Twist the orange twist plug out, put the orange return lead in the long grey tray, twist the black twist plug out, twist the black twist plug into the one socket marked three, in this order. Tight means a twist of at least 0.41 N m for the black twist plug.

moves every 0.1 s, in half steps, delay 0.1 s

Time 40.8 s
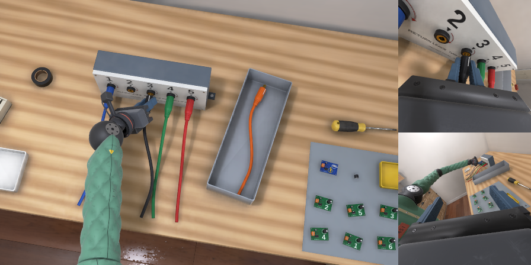C569 R698735285402511518521531593110e784832211 L470801387546553571583446487021e464736227

L505496510
L504494504502500504500
L503494500502500510500
L501496499504500520500
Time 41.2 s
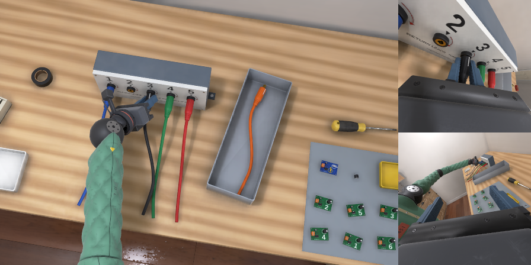C569 R698735285402511518521531593110e784832211 L471801389545554572584448486021e464737228

L500496500506500529500
L500496500506500538500
L500496500506500538500
L500496500506500538500
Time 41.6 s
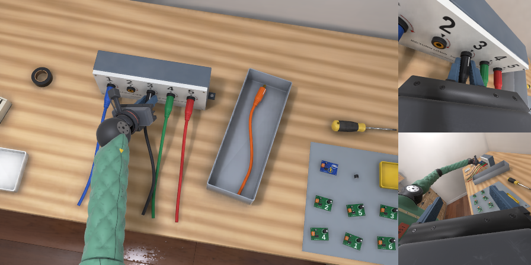C569 R698735285402511518521531593110e784832211 L470801389535559573592464485021e464735226

L500496500506500535500
L500496500508500536500
L500496500508500536500
L500496500506500538500
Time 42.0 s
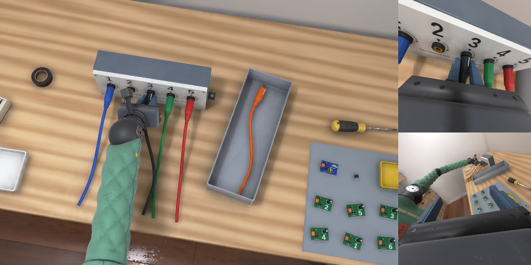C569 R698735285402511518521531593110e784832211 L470801389516563576599494484021e463732224

L500496500506502538500
L500494500506502535500
L501494499505500537500
L501494499506500538500
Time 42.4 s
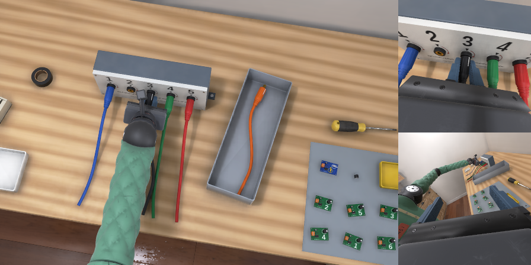C569 R698735285402511518521531593110e784832211 L469801389500562579597520484021e463731224

L501494499506502538500
L501494499505502537500
L501494499506502535500
L501494499504502522500
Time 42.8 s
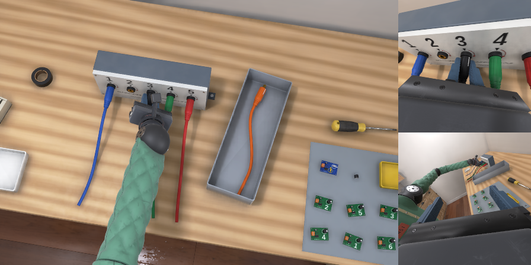C569 R698735285402511518521531593110e784832211 L469801389484556581588545486021e463732224

hold
hold
L503494500502502504510
L503494500502502504509
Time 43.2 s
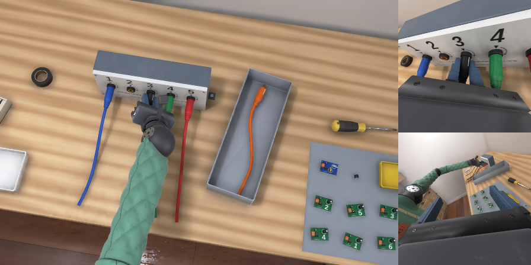C569 R698735285402511518521531593110e784832211 L469800389482555582585550486027e463732224

hold
hold
L499500499500498503500
L498502496491494495500
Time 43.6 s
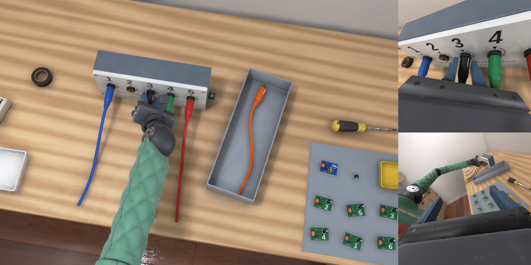C569 R698735285402511518521531593110e784832211 L469800389481555581585551485030e463732224

L500504497480490487500
L500504497475488480500
L504502496476490476500
L503496494481494470500
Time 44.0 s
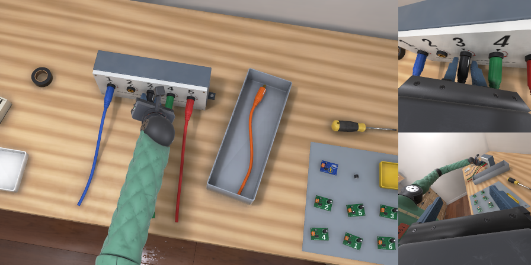C569 R698735285402511518521531593110e784832211 L469802389484569570592537485030e464735227

L505496494487498464500
L506498497491498462500
L507498498491500462500
L506498500490500461500
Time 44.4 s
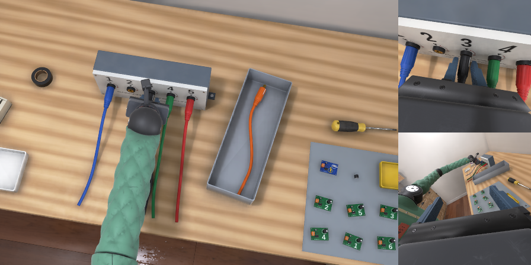C569 R698735285402511518521531593110e784832211 L470802389503577564598510484030e464737229

L504496498488500462500
L506498497488500462500
L508498497491500462500
L507498495490500461500
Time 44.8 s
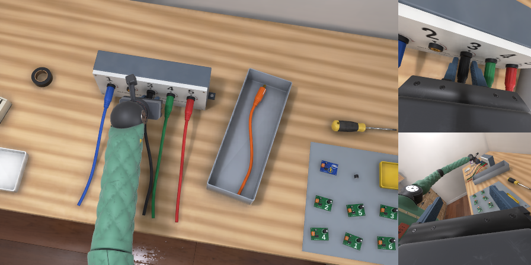C569 R698735285402511518521531593110e784832211 L471803389524578558597482484030e466740231

L507496495491502462500e514530532
L508494497490502461500
L507494498491502462500
L508498497490502461500
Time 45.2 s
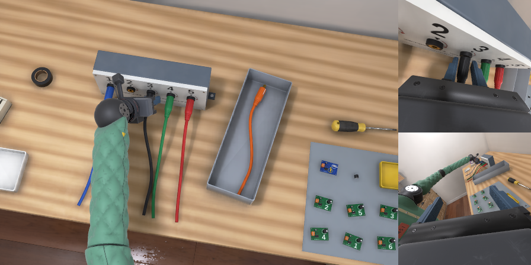C569 R698735285402511518521531593110e784832211 L472802389545573552588456485030e468744236

L508496497491502465500
L506496497493502478500
hold
L501494496
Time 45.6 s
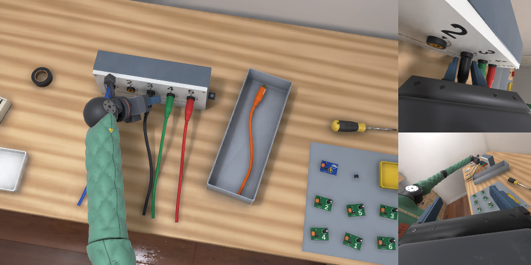C569 R698735285402511518521531593110e784832211 L473803389558566548579441487030e470749239

L501494496500500500480
hold
hold
hold
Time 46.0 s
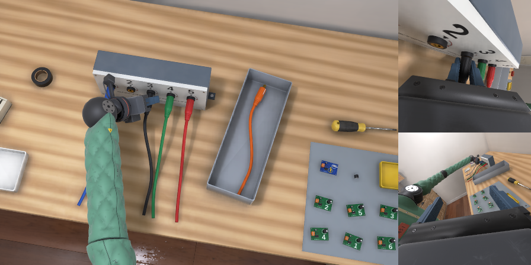C569 R698735285402511518521531593110e784832211 L472803388558566548579440487021e470749239

L503494497501500501500
L501496499504500514500
L499496499506500529500
L497498497508500536500
L497496497508500539500
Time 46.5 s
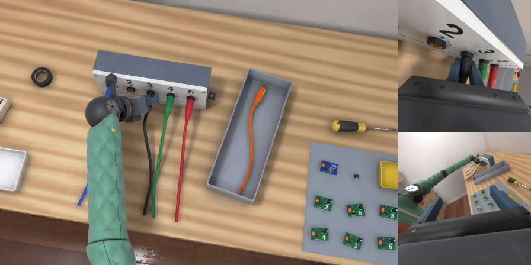C569 R698735285402511518521531593110e784832211 L472803389548572550587452486021e468746237

L497496497508500539500
L499496499508500536500
L499496499508500536500
L497496497508500539500
